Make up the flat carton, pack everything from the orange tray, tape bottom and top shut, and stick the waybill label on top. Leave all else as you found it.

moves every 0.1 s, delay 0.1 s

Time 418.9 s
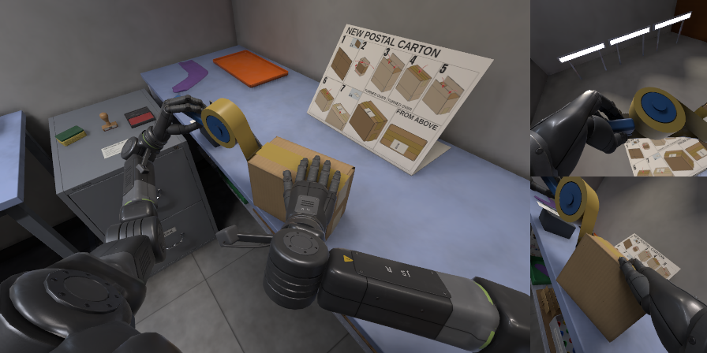C545 R515605329513589545525454585030t555604574i527644595m504654601r482645597l460623585e578584261 L458586393598505518495600500016t512474624i520444624m504441625r487447621l473443609e432608315 E537539

Rl500498501 L496496505500501500500
Ri499497504m500493507l500498502 L491478508503500504500
Rl500499502 L492459506507500509500i500510495
Ri499497504r500494506l500498503 L495445503510500514500t508466486i500514494l500501500e481470514
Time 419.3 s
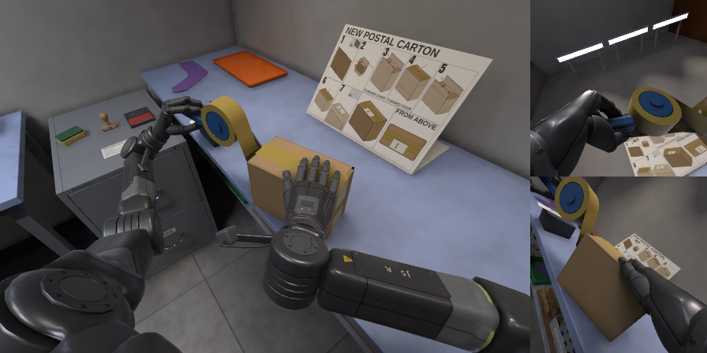C545 R514605329512589545525454585030t556604574i527644596m505654601r482645597l460622585e578584261 L455582395598509518490599504016t517472624i520441626m504441625r487447622l473444608e429602320 E537539

Rt503497503 L498437500513500517500
Rr500494506l500499502 L499445499512500515500
Rl500499501 L500469498
Rm500493507 L501490499t506467486i500516494m500511495l501502500
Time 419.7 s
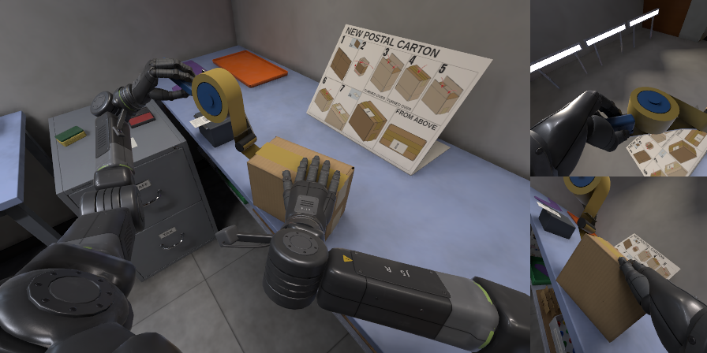C545 R515605330512588545525453585030t556604574i527644597m504654602r482645597l460623586e578584262 L454561396594526520469593521016t518471624i520440626m504440625r487447622l473444609e423590325 E537539

Rl500499500 L501499500499499499500
Rl500499501
Rm499493508
hold
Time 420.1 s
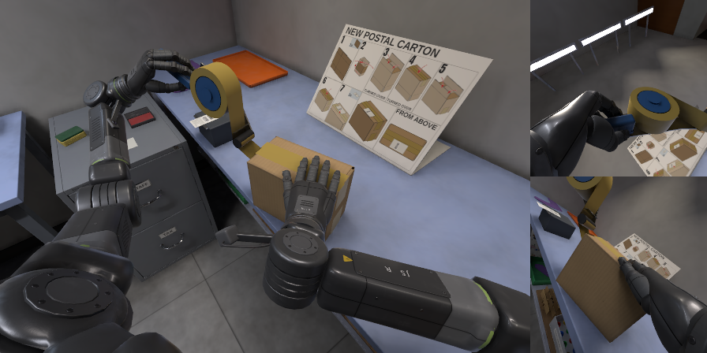C545 R515605329512588545525453585030t556604574i527644597m504653601r482645597l460623585e578584261 L454561396594527521469593520016t518471624i521440626m504440625r487447622l473445609e423591325 E537539

Lt504467486i498516494l501502499
hold
Rr500494507
Ri499497503 L501499499
hold
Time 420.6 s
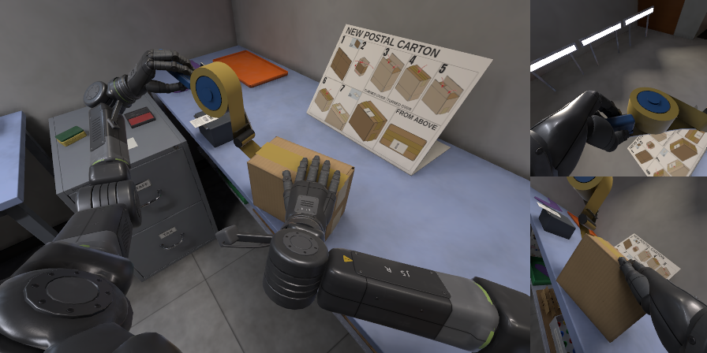C545 R515605329512588545525453585030t555604575i527644597m504654602r482645597l460623585e578584261 L454561396594527521469593520016t517471624i520440626m504440625r487447622l473445609e423591325 E537539

Ri499496504m500493507r500494506
Rr500495505
hold
Rt503497502r500494506 L501497499501501500500t503468487
L506488495506501507500
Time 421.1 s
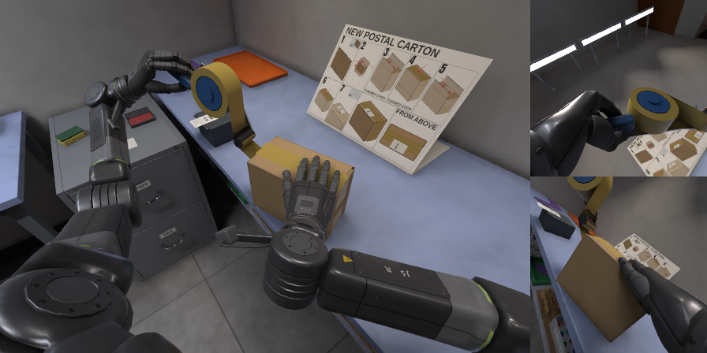C545 R515605329512588545525453585030t555604574i527643597m504654602r482645597l460623585e578584261 L455561396594527521468592522016t516471624i520440626m504440625r487447622l473445609e424590325 E537539

Rm500493508 L512476490513502514500
Rt502497503 L516468486518503519500
Rt503497502 L516467486519503520500
Rt502498503m500494507 L516468486518502520500
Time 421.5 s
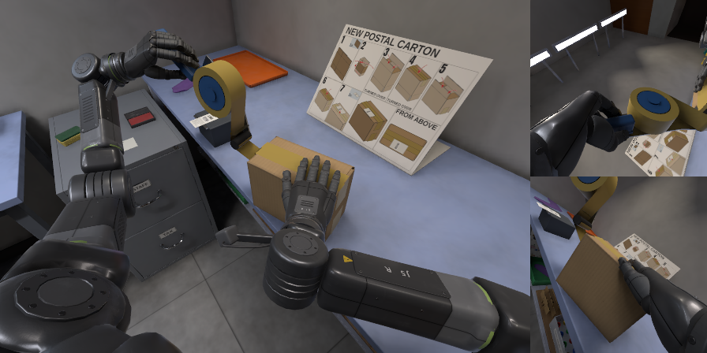C545 R515605329512588545525453585030t555603574i527643597m504654602r482645597l460623585e578584261 L460552392586544526449576542016t516471624i520440626m504440625r487447622l473445609e422582328 E537539

Rt503498502m500494506 L517468486518503519500
Rt502498502 L517468485518503519500
Rm500493507r501494506 L516469486517503518500e494469506
Rt504497502 L511479490512502512500t502468487l502501500e494478502
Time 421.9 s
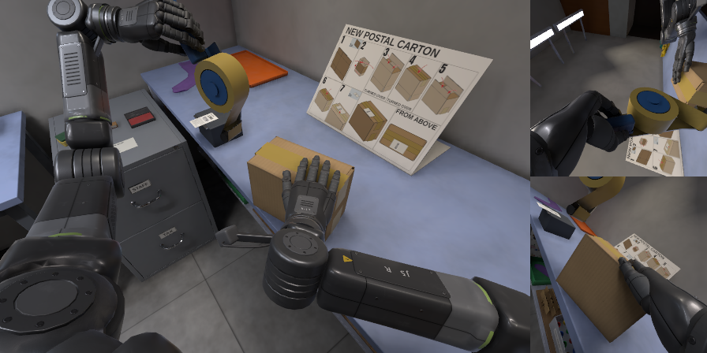C545 R514605329512588545525453585030t555604574i527643597m504654602r482645597l460623585e578584261 L466540386573558536434546560016t517471624i520440626m504440625r487447622l473445609e420571331 E537539

Rt502498502 L504490495
Rt505497502m500493507 L501497499
Rt504497502r500494507l500500501
Rt502498502
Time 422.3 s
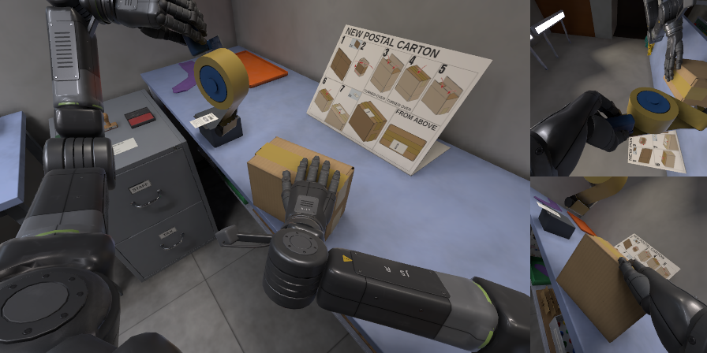C545 R515605330512588545525453585030t555603574i527643597m505653602r483645597l460623585e578584261 L467538386571559538433540563016t516471624i520440626m504440625r487447622l473445609e420569331 E537539

Rt501498502i499497504
hold
R501504497t500499502r500494506 L506491494501500502500
R503492496t496500503 L518477485503500505500t501468487i500516494m501512494
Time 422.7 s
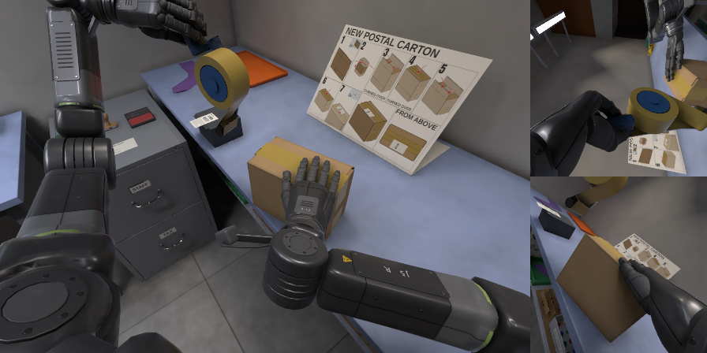C545 R515605329513589544525454585030t555603575i527643598m504653602r482644598l460623586e578584261 L468536384570560539432538563016t516471624i520440626m504440625r487447622l473445609e420568331 E537539

R509476493t502498502m500493507e508479505 L529465477505500507500
R520459487t498501500l500502498e521453506 L534460472506500507500
R533452482499501500500t501501498i500502498m499502498r500502498e534437499 L535462470507500507500
R547460478501501500500i501503497m500506494r500505495e544450483 L535467469506500507500
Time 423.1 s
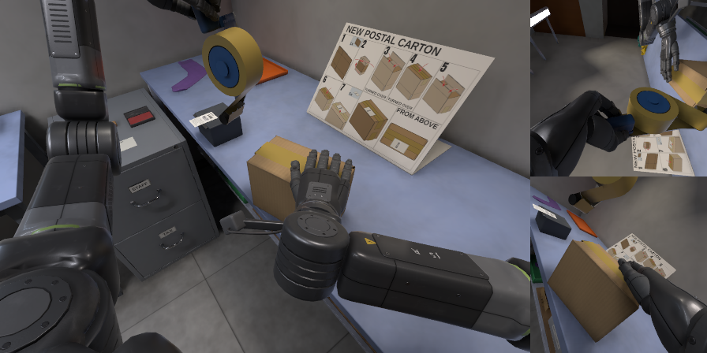C545 R524589324513590542525456586027t554604575i526642599m504649607r483641602l460623585e586568261 L481522374563564544429524566016t516471624i520440626m504440625r487447622l473445609e425561334 E537539

R557470476502501500500t502501499i501502497r500505495e550472469 L536472469506500507500e510479505
R562475476502501499500m500503497e551487460 L538478468505500506500e509481504
R564476476502502499500e549490454 L540483468505500506500t500468487l501502499
R564477477502502499500i500499500m500501499e546492447 L542487466505500506500
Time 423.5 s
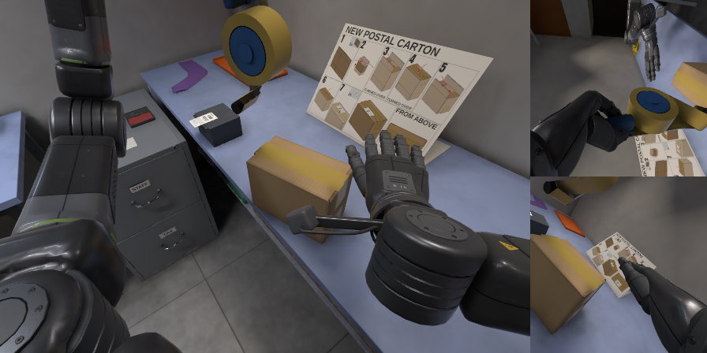C545 R549579315514588545527453584028t555604574i527641601m504653602r483645598l460623585e607560246 L496514362556567550427512567016t516471624i520440626m504440625r487447622l473445609e430553337 E537539

R564478476502502499500i500499500e542498442 L543490465505500506500
R565476476502502499500i500503496 L543490464505500505500
R564477476502502499500 L535493470504500504500
R565476476503502499500 L520495482
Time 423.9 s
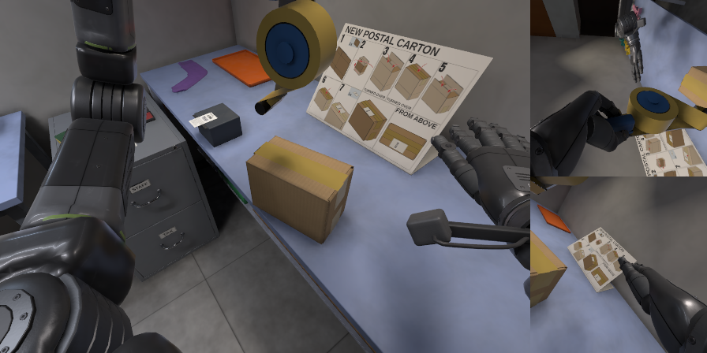C545 R572571307516587546528451582028t555604574i526640602m504653602r483645598l460623585e622558221 L510512350551567554426502567016t516471624i520440626m504440625r487447622l473445609e441547339 E537539

R563477476503501499500e519493427
R563477477503501499500e512491428
R564476477502502499500 L498498499500501500500t499469487l501501500
R564477476502502499500
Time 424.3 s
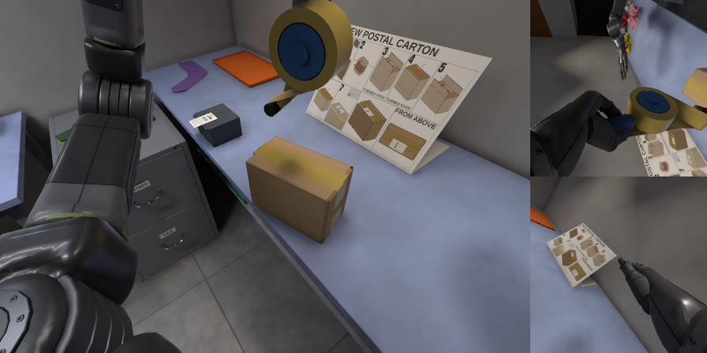C545 R597562298518585549529448580028t555604574i526640601m504653602r483645598l460623585e627556192 L512512349551567554426502567016t516471624i520440626m504440625r487447622l473445609e442547340 E537539

R565476476503502499500
R565477476503502499500
R564477476503502499500
R564477476503502499500
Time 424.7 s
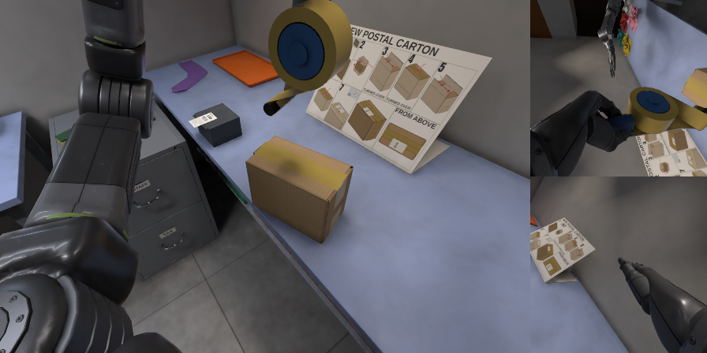C545 R627552287521583552530444577028t555604574i526640601m504653602r483645598l460623585e625554173 L512511349551567554427501568016t516471624i520440626m504440625r487447622l473445609e442547340 E537539

R552481480
R528489489502501500500
hold
R499499500 Lt498469487l502502499
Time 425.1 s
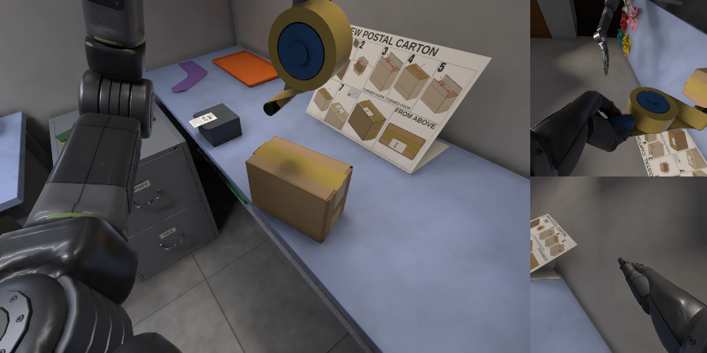C545 R638548283521582554531442576028t555604574i526640601m504653602r483645598l460623585e623554167 L512511350551567554426501568016t516471624i520440626m504440625r487447622l473445609e442547340 E537539

hold
hold
hold
L498498498
hold
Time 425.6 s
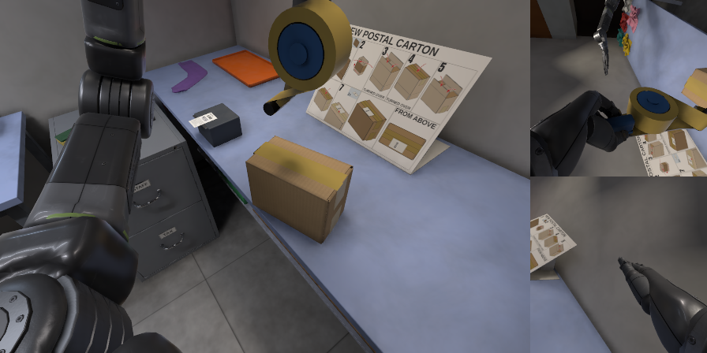C545 R637548283522582553531442576028t555604574i526640601m504653602r483645598l460623585e623554167 L511511349551567554426501568016t515471624i520440626m504440625r487447622l473445609e442547340 E537539

L498498499
L498498499
hold
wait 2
B500505496
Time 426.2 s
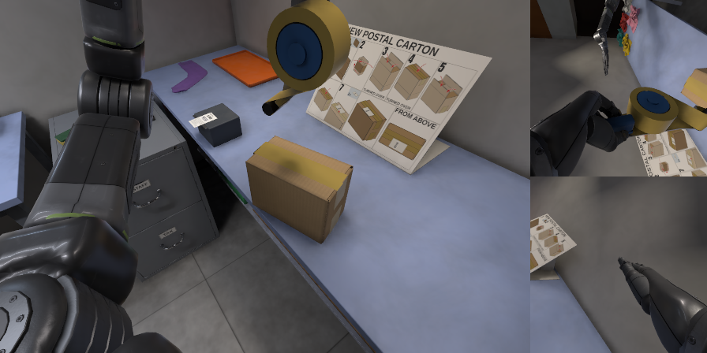C545 R637548283522582553531442576028t555604574i526640601m504653602r483645598l460623585e623554167 L511511349551567554426501568016t515471624i520440626m504440625r487447622l473445609e441547340 E537539

B501513488
B503523479
B504533471
B505542463
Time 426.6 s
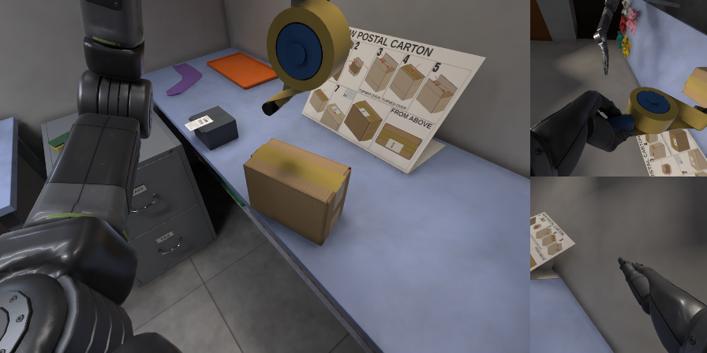C545 R637548284521582554531442576028t555604574i526640601m504653602r483645598l460623585e620554168 L511511350551567554426501568016t515471624i520440626m504440625r487447622l473445609e440547343 E537539

B506549455
L499498499500500500500 B507555449
B508559446
Lt497469487r501504498l502501500 B509563443
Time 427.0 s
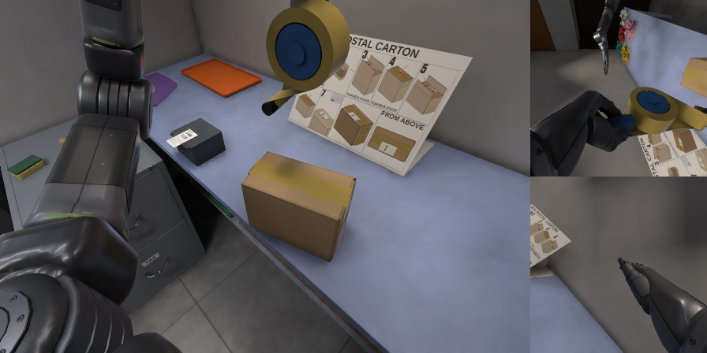C545 R637548284522582554531442576028t555604574i526640601m504653602r483645598l460623585e619554167 L511511350551567554426501568016t515471624i520440626m504440625r487447622l473445609e442547344 E537539

B509564441
B509565440
B509563443
B509560446
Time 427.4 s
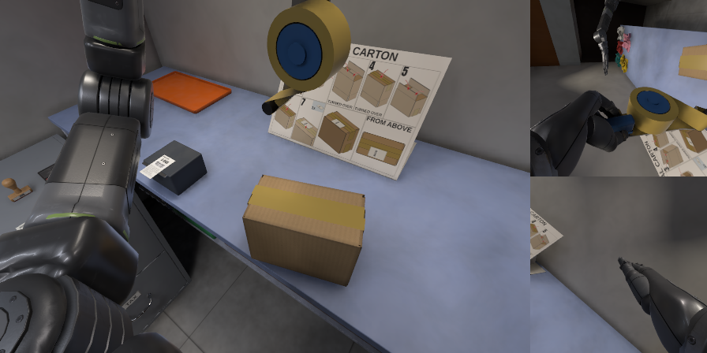C545 R638548284522582553531442576028t555604574i526640601m504653602r483645598l460623585e620554166 L511512350551567554426501568016t515471624i520440626m504440625r487447622l473445609e442547343 E537539

B508556449
B506549455
B505542461
B504534469
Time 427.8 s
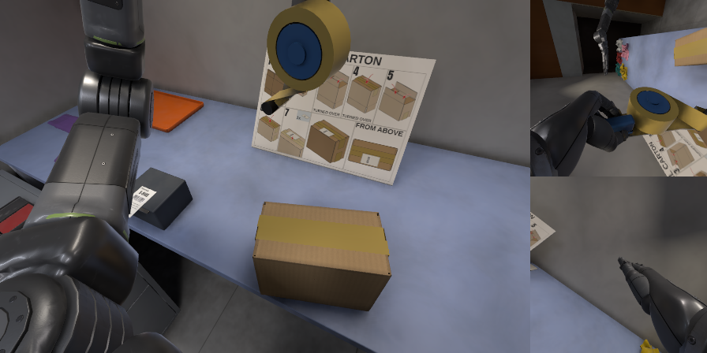C545 R638548283522582553531442576028t555604574i526640601m504653602r483645598l460623585e624554166 L512512349551567554426501568016t515471624i520440626m504440625r487447622l473445609e443547339 E537539

B503525477
B502515486
hold
hold
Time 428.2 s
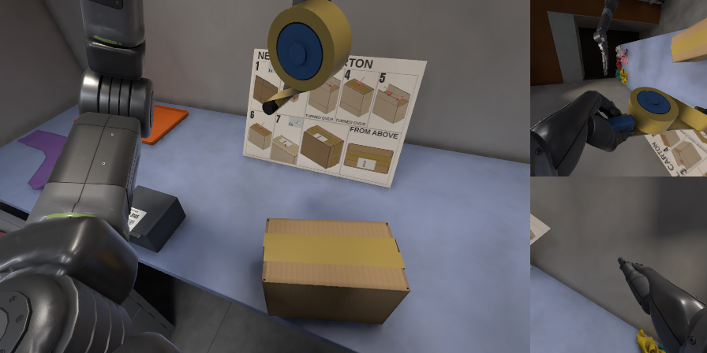C545 R638548283522582553531442576028t555604574i526640601m504653602r483645598l460623585e624554166 L512512349551567554426501568016t515471624i520440626m504440625r487447622l473445609e443547339 E537539

hold
hold
hold
hold
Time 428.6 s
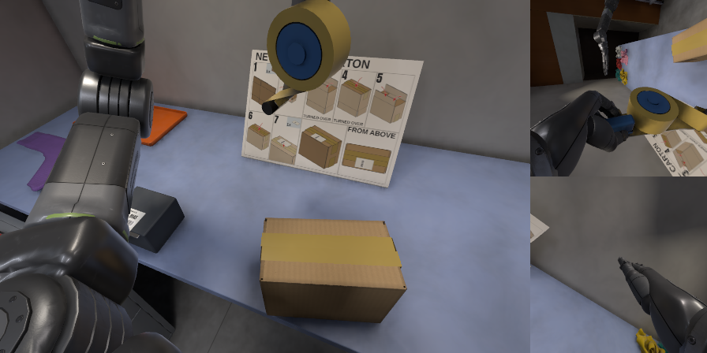C545 R637548283522582553531442576028t555604574i526640601m504653602r483645598l460623585e623554167 L511511349551567554426501568016t515471624i520440626m504440625r487447622l473445609e441547340 E537539

Lt497469488l501502499
hold
hold
hold
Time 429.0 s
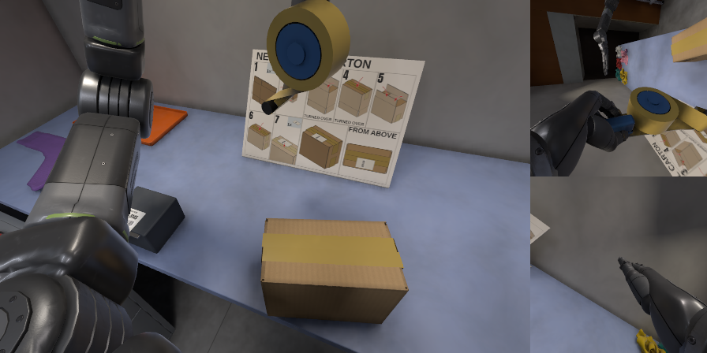C545 R637548283522582553531442576028t555604574i526640601m504653602r483645598l460623585e623554167 L511512350551567554426501568016t514471624i520440626m504440625r487447622l473445609e442547340 E537539

hold
L478495498500488496500
L457492497501477492500
L443489495502471490500
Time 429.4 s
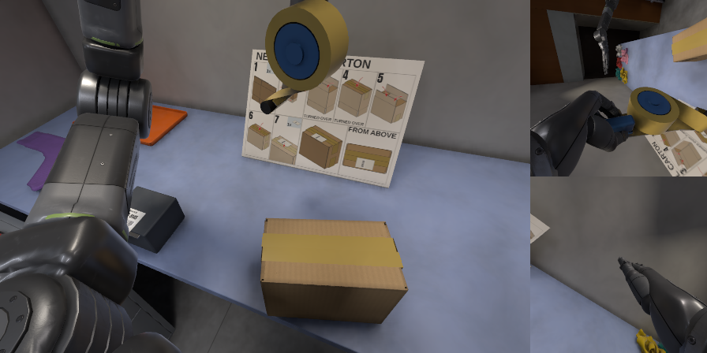C545 R637549283521582553531443576028t555604574i526640601m504653602r483645598l460623585e622554166 L506511350547566559420503560016t514472624i520441626m504440625r487447622l473445609e433548338 E537539

L444490495501471489500t499468487i501514494
L447491497500471488500
L450492500498472488500
L451493501496473487500
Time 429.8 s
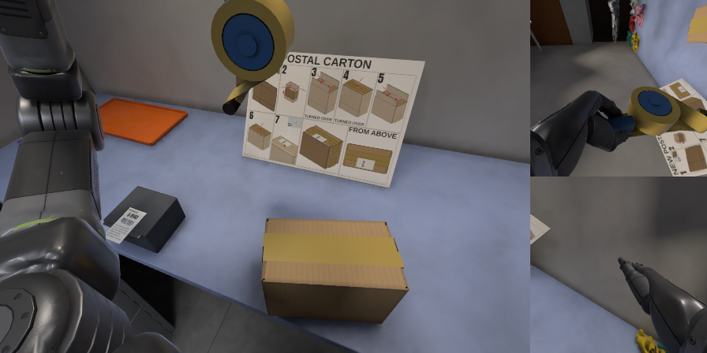C545 R638548284522582553531442576028t555604574i526640601m504653602r483645598l460623585e623554167 L484507350529559575404517523016t514472624i522441625m504440625r487447622l473445609e415550330 E537539

L452493501495474486500
L459495501495479486500i498513495
L468496501496484488500
L474497501496487489500e460497460
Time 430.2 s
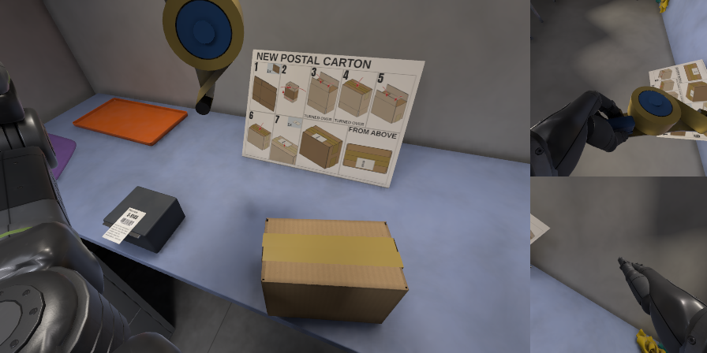C545 R638548284522582553531442576028t555604574i526640601m504653602r483645598l460623585e623554167 L466506351515560578407535490016t514472624i521441625m504440625r487447622l473445609e400551319 E537539

L473497502495486488500e449487437
L466498504493483485500
L461499505491481481500
L461502507490480478500
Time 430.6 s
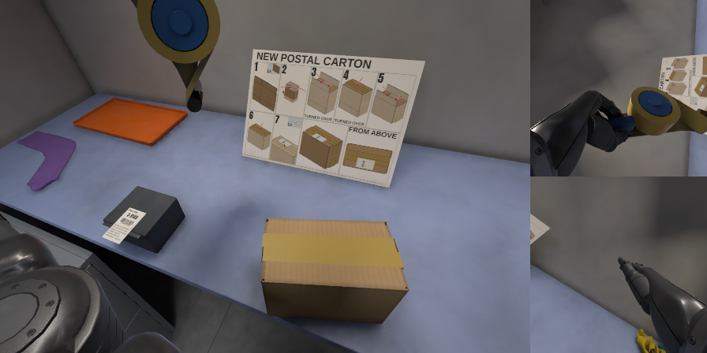C545 R638548284522582554531442576028t555604574i526640601m504653602r483645598l460623585e623554167 L453506353509565576419549467016t514472624i520441625m504440625r487447622l473445609e383547295 E537539

L462504511489480478500
L465507513489481478500t501468487i500512496
L468509514488482477500
L471511514488482477500
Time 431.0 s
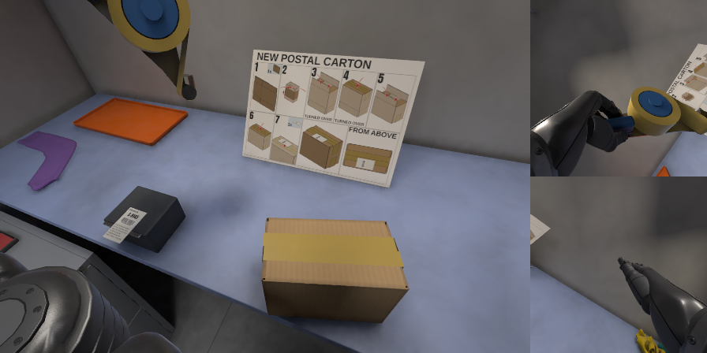C545 R638548284522582553531442576028t555604574i526640601m504653602r483645598l460623585e623554167 L436510358512575566453562437016t514472624i520441625m504441625r487447622l473445609e378548282 E537539

L474514516487482477500
L477517519487483477500
L480520521486483478500
L484523523485483479500
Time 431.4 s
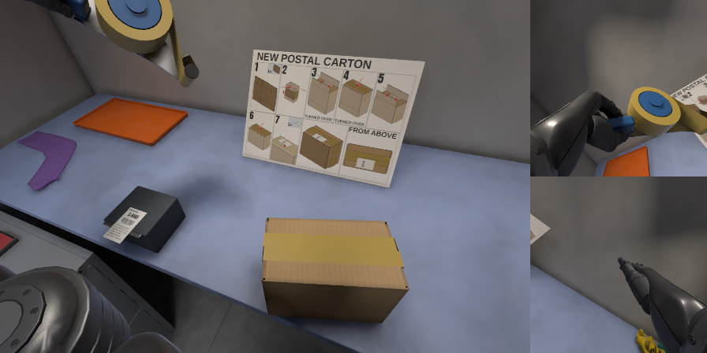C545 R638548284522582553531442576028t555604574i526640601m504653602r483645598l460623585e624554167 L427517365522581554490557418016t514472624i520441625m504441625r487447622l473445609e377548278 E537539

L488527525484482480500
L492530527483481481500
L496532528483481483500
L499535531482480485500t502468487
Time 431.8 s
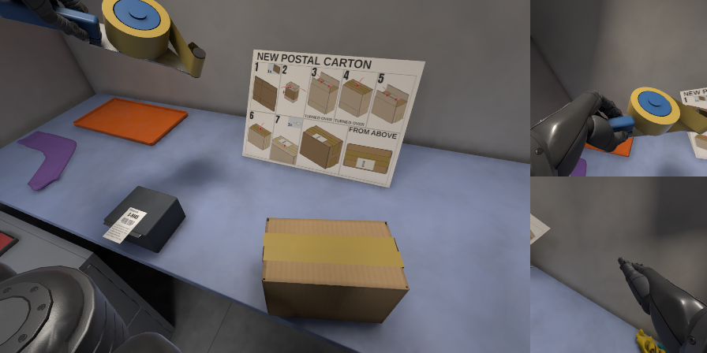C545 R638548284522582553531442576028t555604574i526640601m504653602r483645598l460623585e624554167 L423528374530586542521537410016t514472624i520441626m504441625r487447622l473445609e378545281 E537539

L503538532482479487500e512498535
L507540533482478490500
L510539532483477494500i500514495
L512538531483476498500
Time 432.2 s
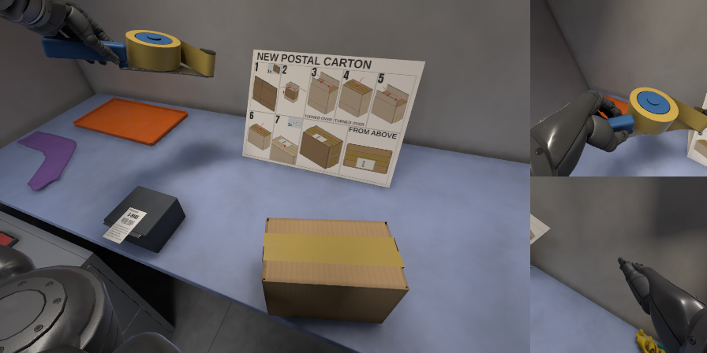C545 R638548284522582553531442576028t555604574i526640601m504653602r483645598l460623585e624554167 L424545387533590529551508414016t515471624i520440626m504440625r487447622l473445609e384545297 E537539

L513537530485475501500
L514536529486475504500
L515534526487475507500
L515528522489478508500e550522543
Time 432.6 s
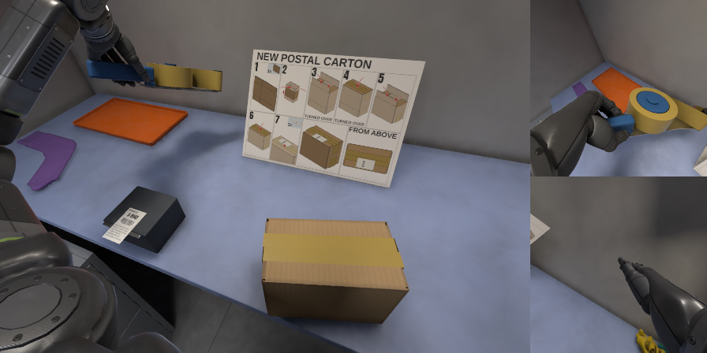C545 R638548284522582553531442576028t555604574i526640601m504653602r483645598l460623585e623554167 L429562398523596517577493437016t516471624i521440626m504440625r487447622l473445609e402557321 E537539

L514524518490481508500t500469488i499516494e543508532
L512522517491482508500e536494524
L512522517492482508500e535485521
L511521518492482508500e539484519
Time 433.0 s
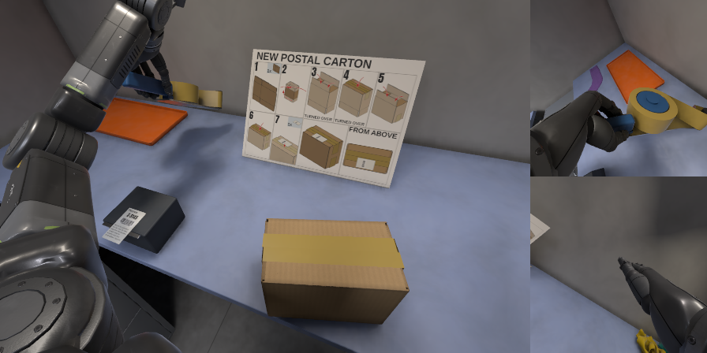C545 R638548283522582553531442576028t555604574i526640601m504653602r483645598l460623585e623554166 L433573406508599506592495462016t516471624i521440626m504440625r487447622l473445609e418556332 E537539

L508515514494487507500e535488516
L504506506498493504500e519496508
Le503498501
hold
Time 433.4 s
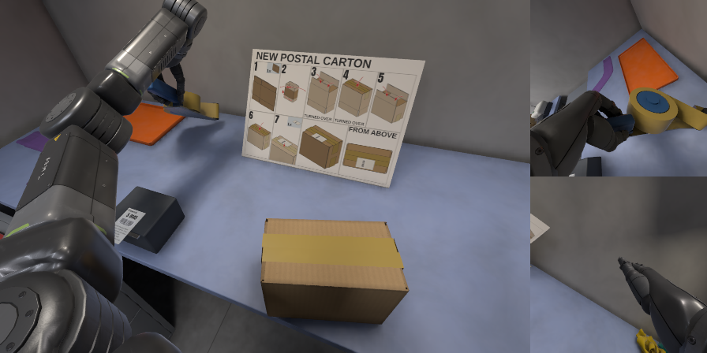C545 R637548283522582553531443576028t555604574i526640601m504653602r483645598l460623585e623554166 L436579410500600499597500477016t516471624i521440626m504440625r487447622l473445609e427553336 E537539

hold
hold
hold
hold
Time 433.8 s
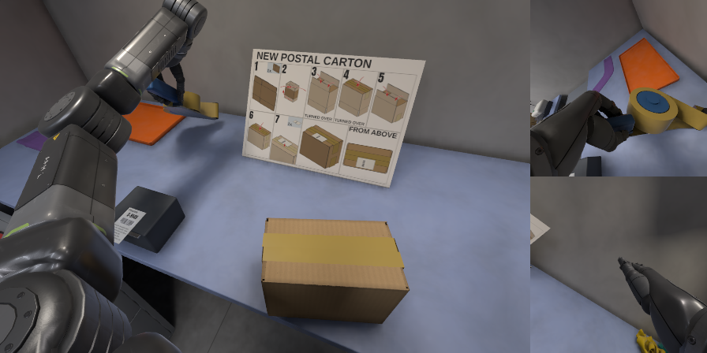C545 R637548283522582553531442576028t555604574i526640601m504653602r483645598l460623585e623554166 L436579410500600499597500477016t516471624i521440626m504440625r487447622l473445609e427553336 E537539

hold
L500496498
L501496498
hold
Lt499469488l502501499
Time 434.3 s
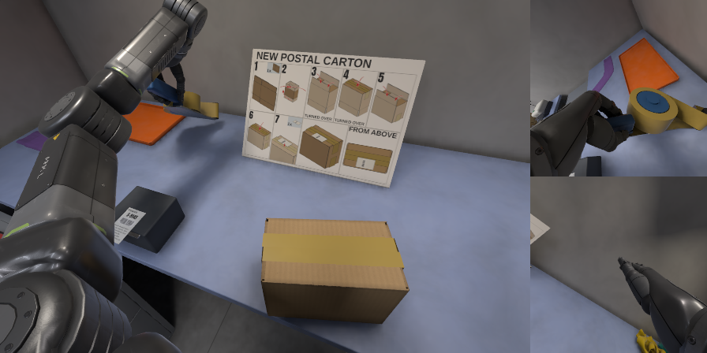C545 R637548283522582553531442576028t555604574i526640601m504653602r483645598l460623585e623554166 L436579410500600499597500477016t516471624i521440626m504440625r487447622l473445609e427553336 E537539

L500497499502500500500
hold
L500499499r501505498l502500500
L500507498
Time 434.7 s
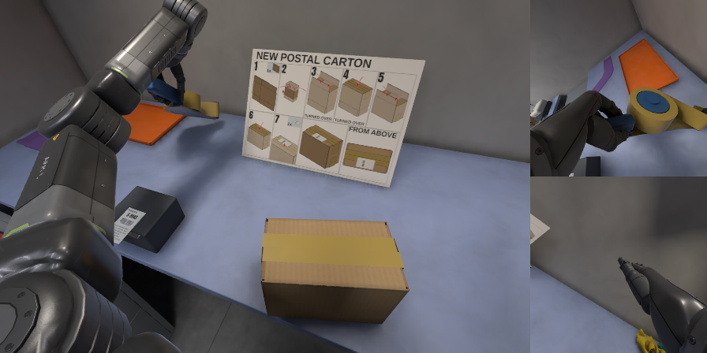C545 R637548283522582553531442576028t555604574i526640601m504653602r483645598l460623585e623554166 L436580411500600500597500477016t516471624i521440626m504440625r487447622l474445608e427553336 E537539

L500516498
L500521498
L500523496500500500500t498478493i499511496m501509496r500503498l501500500
L498521490t499493498i500503499m500503499r500501500l501500500
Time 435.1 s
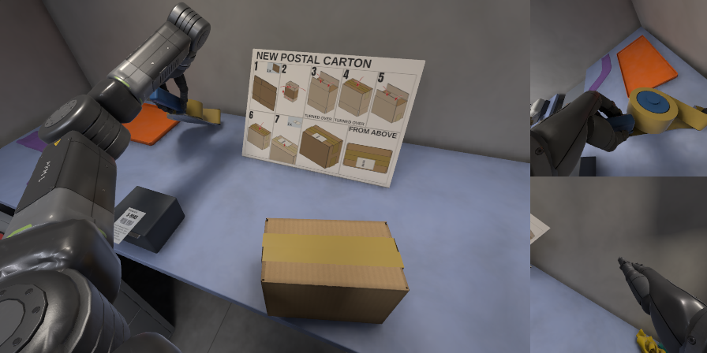C545 R637548283522582553531442576028t555604574i526640601m504653602r483645598l460623585e623554166 L436588410500600500597500477016t515471624i521440626m504440625r487447622l474444609e425557335 E537539

L496518484t500501500i500499500m500499500r500499500l500499500
L496518482t500501500i500499500m500499500r500499500l500499500
L496520483t499501500i500498500m500498500r500498499l500498500
L496521484t498500500
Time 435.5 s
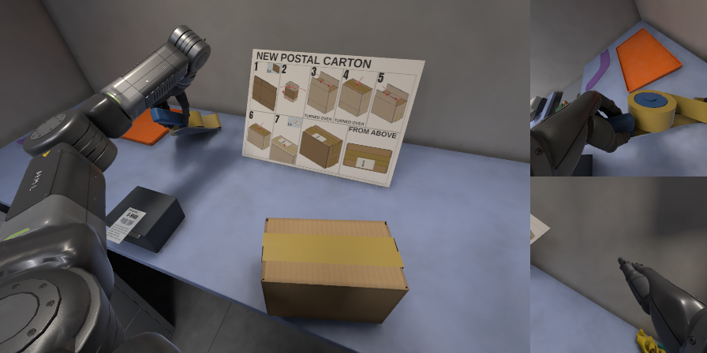C545 R638548283522582553531442576028t555604574i526640601m504653602r483645598l460623585e623554167 L434598403500600501597500477025t517476625i521435627m504438626r487444622l473442609e418561331 E537539

L497521485t498498499m500498500
L497521486r501500500
L497522487t498497499
L497522489t498494499i500504499m500501500l500499500
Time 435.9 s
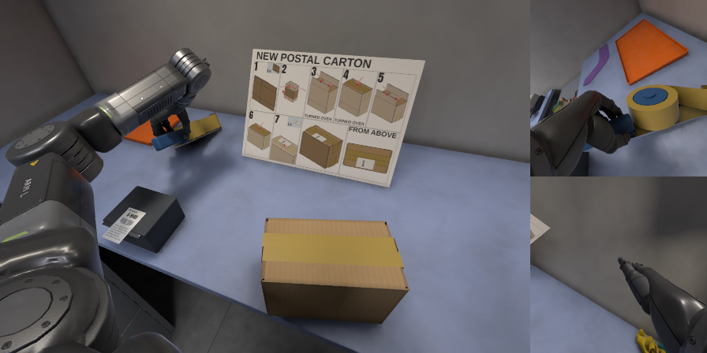C545 R638548284522582553531442576028t555604574i526640601m504653602r483645598l460623585e623554167 L433606399500600501597500477025t516476624i521436626m504437626r488443622l473441609e412563328 E537539

L498522491t500488498i500508498m500503499r500502499
L498520493t501481495i499510496m500505498r500504499
L498519494t501478494i499510497m500505498r500505498l500501500
L499519494t501482495i500507498m500502499
